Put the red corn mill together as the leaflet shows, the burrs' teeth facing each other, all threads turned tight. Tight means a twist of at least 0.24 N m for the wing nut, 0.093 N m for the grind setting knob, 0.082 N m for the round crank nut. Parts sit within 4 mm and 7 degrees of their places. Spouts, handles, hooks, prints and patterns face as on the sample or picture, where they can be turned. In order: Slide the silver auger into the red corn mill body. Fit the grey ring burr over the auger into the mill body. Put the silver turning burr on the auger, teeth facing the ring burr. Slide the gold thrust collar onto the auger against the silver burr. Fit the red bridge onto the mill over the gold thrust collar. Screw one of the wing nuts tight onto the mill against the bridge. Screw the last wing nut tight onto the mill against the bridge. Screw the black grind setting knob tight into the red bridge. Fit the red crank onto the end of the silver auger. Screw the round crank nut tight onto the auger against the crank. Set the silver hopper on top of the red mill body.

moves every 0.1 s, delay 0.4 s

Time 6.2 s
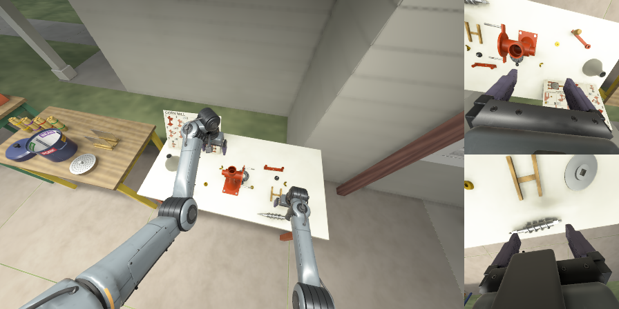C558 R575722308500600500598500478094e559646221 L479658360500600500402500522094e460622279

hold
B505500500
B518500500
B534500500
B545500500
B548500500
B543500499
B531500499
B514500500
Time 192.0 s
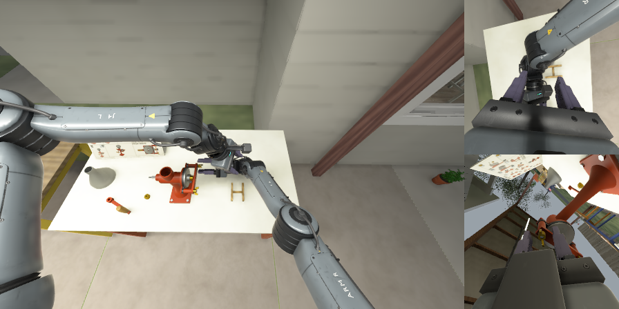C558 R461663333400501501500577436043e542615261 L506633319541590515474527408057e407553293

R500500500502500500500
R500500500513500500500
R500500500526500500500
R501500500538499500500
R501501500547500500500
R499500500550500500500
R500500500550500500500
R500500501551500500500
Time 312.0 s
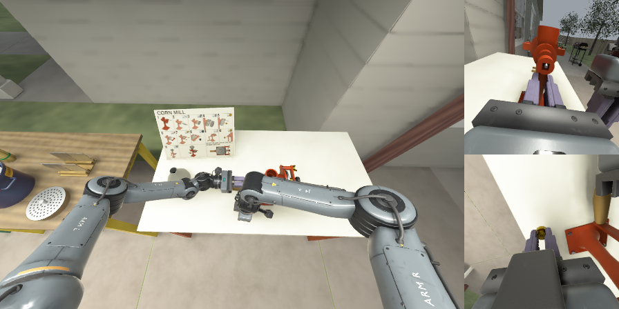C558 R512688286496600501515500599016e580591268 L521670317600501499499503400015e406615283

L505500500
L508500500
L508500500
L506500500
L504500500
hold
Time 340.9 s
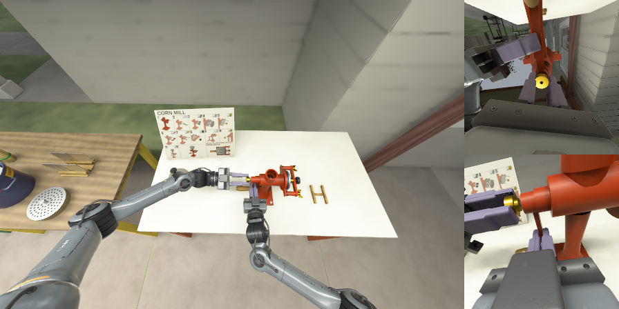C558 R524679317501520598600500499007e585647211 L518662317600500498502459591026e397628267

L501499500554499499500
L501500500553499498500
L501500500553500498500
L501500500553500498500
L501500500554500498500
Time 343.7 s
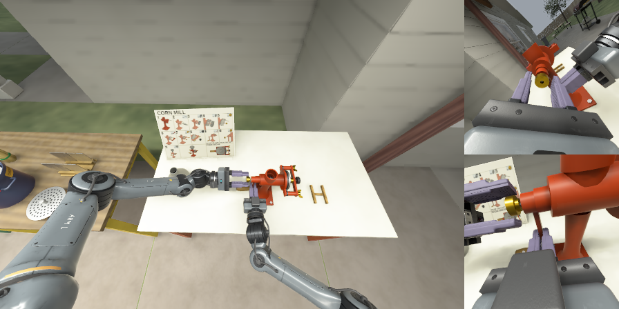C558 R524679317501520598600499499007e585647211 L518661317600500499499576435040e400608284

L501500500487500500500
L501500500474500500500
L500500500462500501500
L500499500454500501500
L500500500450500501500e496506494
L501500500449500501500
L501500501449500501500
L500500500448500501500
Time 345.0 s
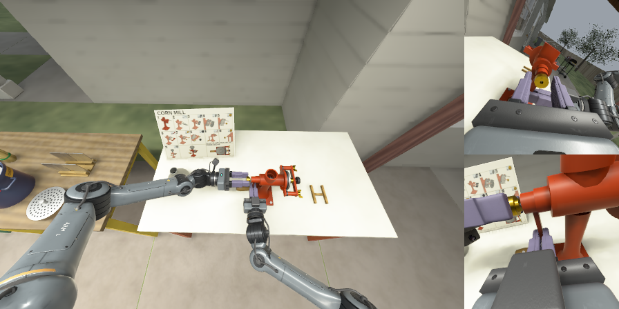C558 R524679317501520598600499499007e585647211 L518662317600500499499455411040e396615278

L501500500449500501500
L501500500450500501500
L501499500450500500500e500507493
L500500500449500501500
L500500500449500501500
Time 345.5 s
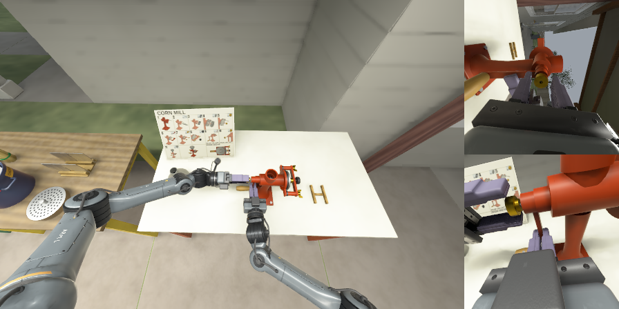C558 R524679317501520598600499499007e585647211 L518662317600500499500401487040e395620273

L501500500449500501500
L501500500449500501500
L501500501449500501500
L500500501449500501500
L501500500449500500500
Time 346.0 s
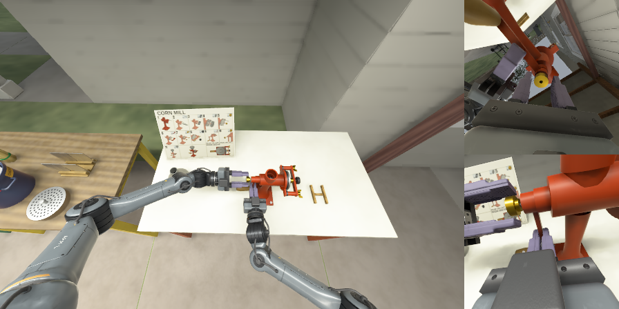C558 R524679317501520598600499499007e585647211 L517662317600500499500432574040e395625269

L501500500449500500500
L501500500449500501500e505508494
L501500500449500501500
L500500500449500501500
L500500500449501500500
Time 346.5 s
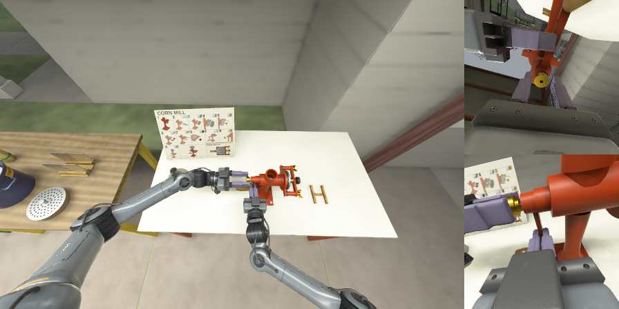C558 R524679317501520598600499499007e585647211 L518662317600500499501523597040e398631264

L501499500449500500500
L501499500449500501500
L501500500449500501500
L501500501451500500500
L501500500458500500500e508505496
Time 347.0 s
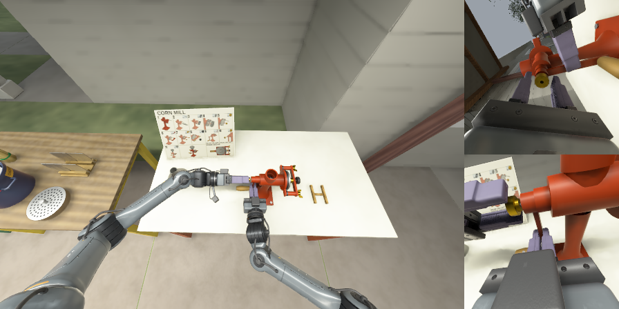C558 R524679317501520598600499499007e585647211 L517662317600500499500593536040e402636260

L500500500468501500500
L500500500482500500500
L501500500494500500500
hold
hold
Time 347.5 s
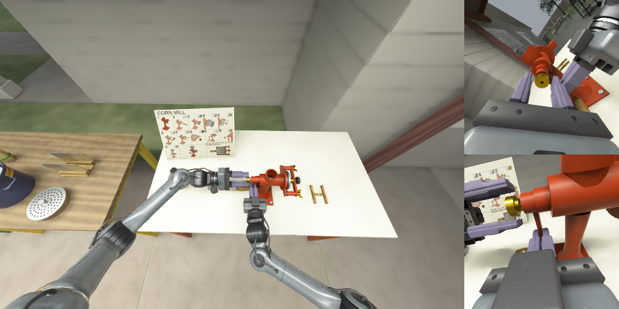C558 R524679317501520598600499499007e585647211 L518662317600500500500586448040e407641255

L500500500500500500460
hold
hold
hold
hold
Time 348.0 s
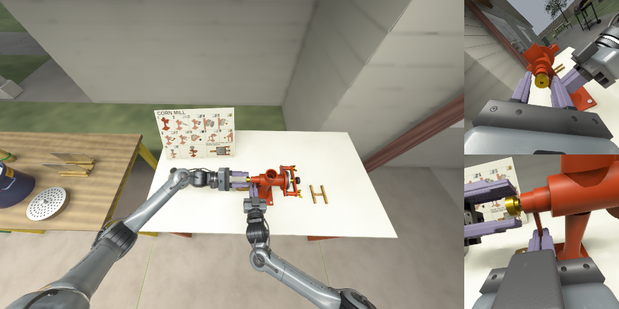C558 R524679317501520598600499499007e585647211 L518662317600500499500576435040e408641255

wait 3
L501500501502500500500
L501500501513500500500
L501500501527500500500
L501500501540500500500
L501500501548499499500
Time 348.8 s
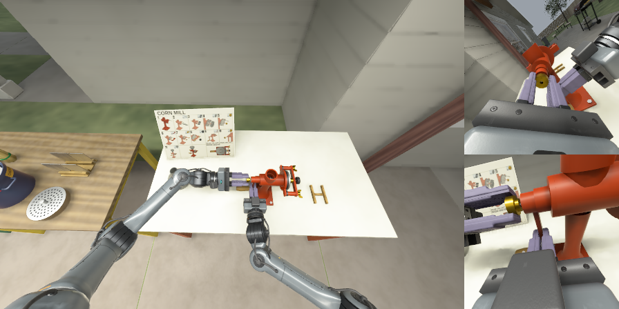C558 R524679317501520598600499499007e585647211 L518662317600500499500576435025e408641255

L501499501551499499500
L501499501552499500500
L501499501552500499500
L501499501552500499500
L501499500552499499500e490489509
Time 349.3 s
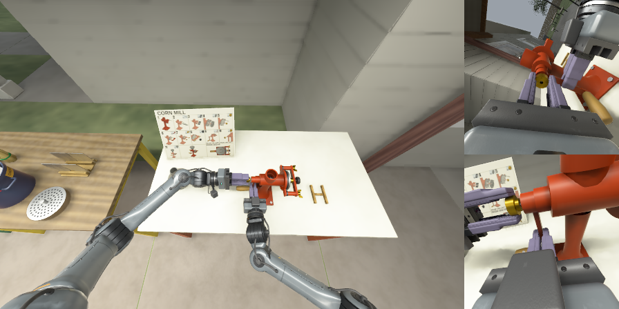C558 R524679317501520598600500499007e585647211 L518662317600499499500599486025e405639257

L501499500552499499500
L501499500552499499500
L501500501552499499500
L501500501552499499500
L501499501551499500500
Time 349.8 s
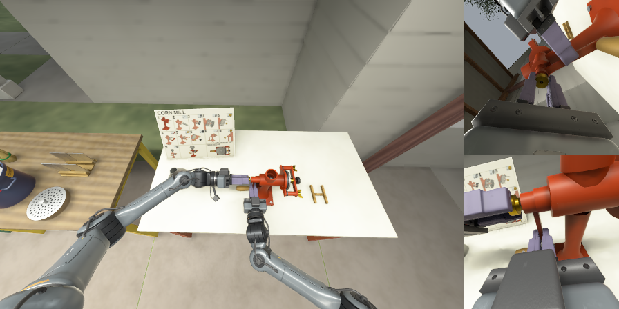C558 R524679317501520598600500499007e585647211 L518662317600500499501566575025e400633262

L501499501551499500500
L501500501552499499500
L501500501552499499500
L501500501552499499500
L501500501552499499500e498489510
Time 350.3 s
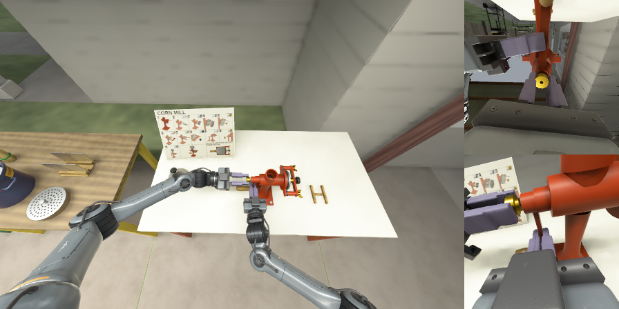C558 R524679317501519598600500499007e585647211 L518662317600500499501475597025e397628267

L501499500552499498500
L501499500552499498500
L501499500552499498500
L501500500552499498500
L501500500552500498500
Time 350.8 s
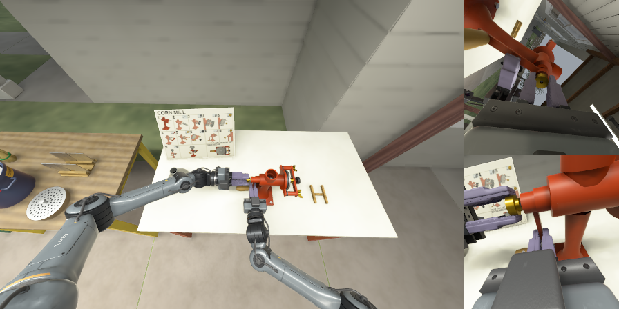C558 R524679317501520598600500499007e585647211 L518662317600500498501405532025e396622272

L501500500552500498500
L501500500552500498500
L501500500552500499500
L501500500551500499500e506490510
L501500500552500499500
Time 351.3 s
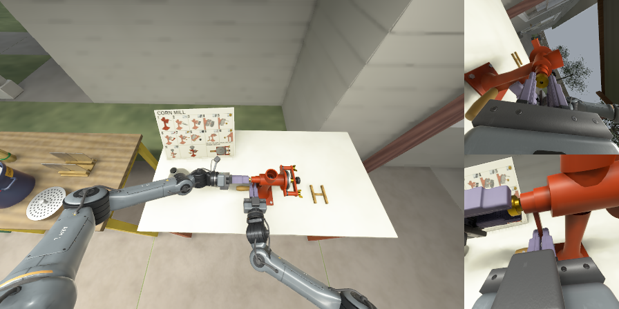C558 R524679317501520598600499499007e585647211 L518661317600501499500421438025e396617276

L501500500552500499500
L502500500552500499500
L502500500550500499500
L502500501543500499500
L501500501533500499500
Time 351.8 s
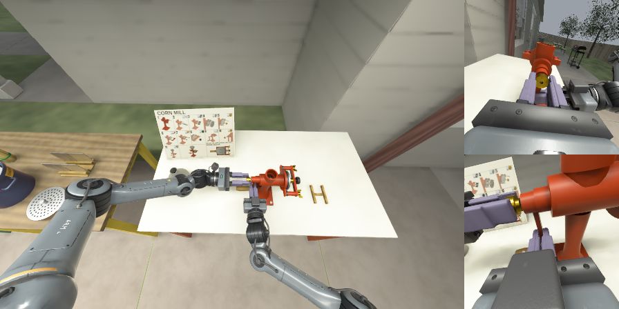C558 R524679317501520598600499499007e585647211 L518662317600500499499508400025e398612281

L501500501519500500500
hold
hold
L501500501499499500515
hold
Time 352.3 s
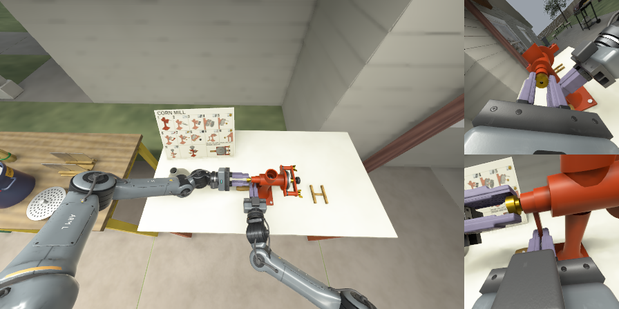C558 R524679317501520598600499499007e585647211 L518662317600500499500580440025e401608285

L501500501500500500500
hold
hold
hold
hold
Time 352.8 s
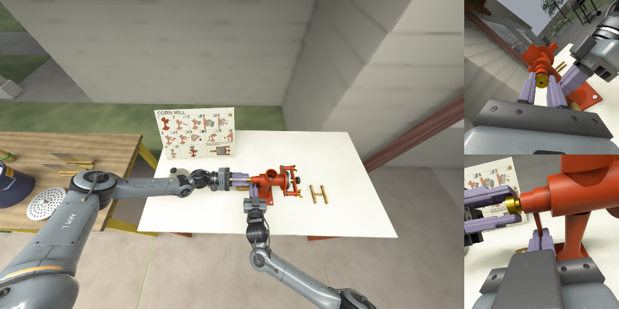C558 R524679317501520598600499499007e585647211 L518662317600500499500583444031e401608285

hold
L500500500498500500500
L500500500487500500500
L501500500474500500500
L501500500462500501500
L500500500453500501500
L500500500450500501500e495506494
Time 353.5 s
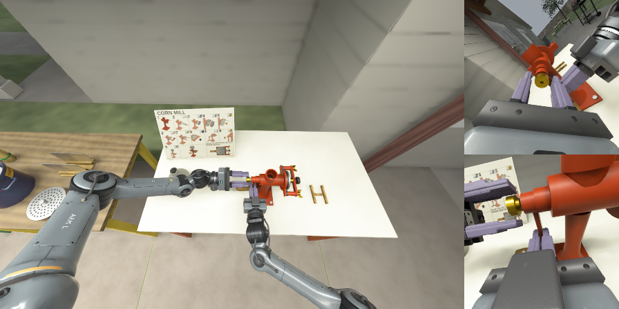C558 R524679317501520598600499499007e585647211 L518662317600500499500581441040e401608285

L501500500449500501500
L501499500449500501500
L500500500449500501500
L500500500449500501500
L500500500449500500500
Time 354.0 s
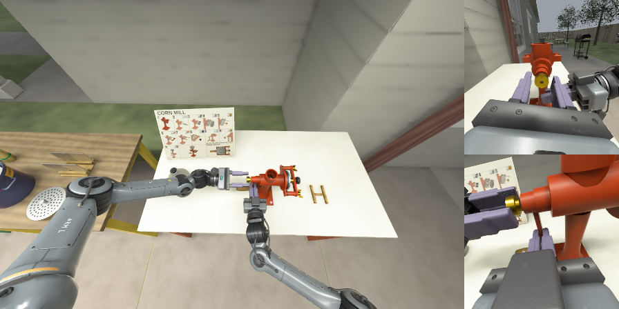C558 R524679317501520598600500499007e585647211 L518662317600500499499514401040e398611282

L501500500449500500500
L501500500449500501500
L501499500449500501500
L500500500450500501500
L501500500450500501500e500507494
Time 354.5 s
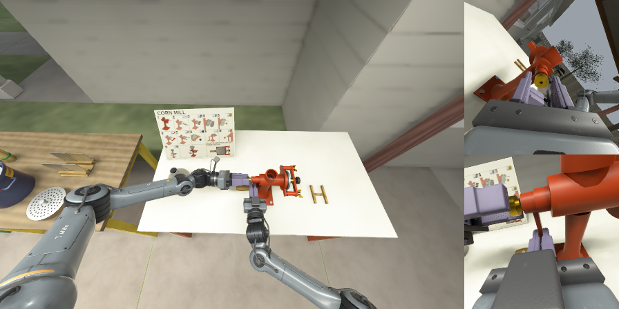C558 R524679317501520598600499499007e585647211 L518662317600499499499426433040e396616277

L501500501449500501500
L500500501449500501500
L500500500449500501500
L501500500449500500500
L501500500449500500500
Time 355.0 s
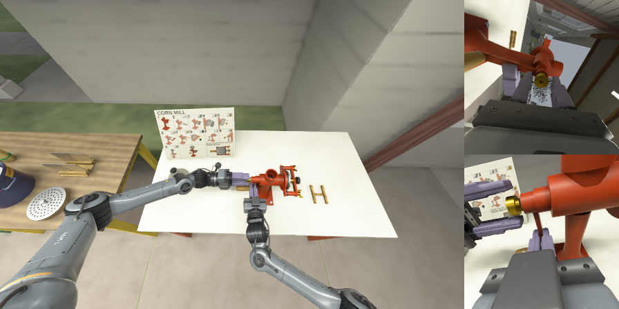C558 R524679317501520598600499499007e585647211 L518662317600500499500403522040e395621272

L501500500449501501500
L501500500449501501500
L501499500449500501500e503508493
L500500500449500501500
L500500500449500501500
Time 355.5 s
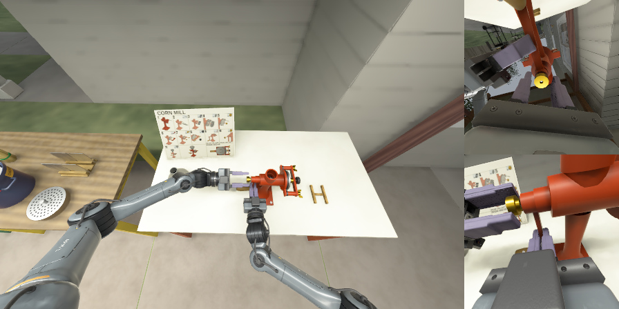C558 R524679317501520598600499499007e585647211 L518662317600500499500464593040e396627267

L501500500449500501500
L501500500449500500500
L500500500449500500500
L501500500449500501500
L501499501450500501500e508507495
